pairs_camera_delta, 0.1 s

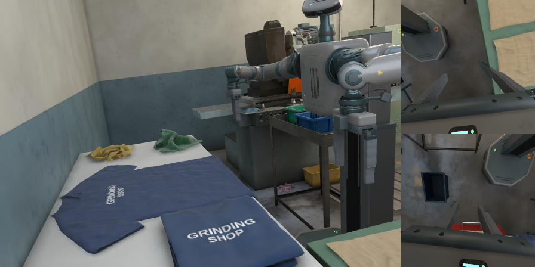R 205 -90 1792, 11 97 23, 11 22 -97, 60. L 423 101 878, 12 97 23, 12 22 -97, 128. Base. Camera 1287, -11 -97 -23

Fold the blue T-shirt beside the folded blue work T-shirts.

R: position x=-24 y=-28 z=-1 rotation rx=+0.2 ry=-0.1 rz=+0.1 | L: position x=+0 y=+0 z=+0 rotation rx=+0.0 ry=+0.0 rz=+0.1
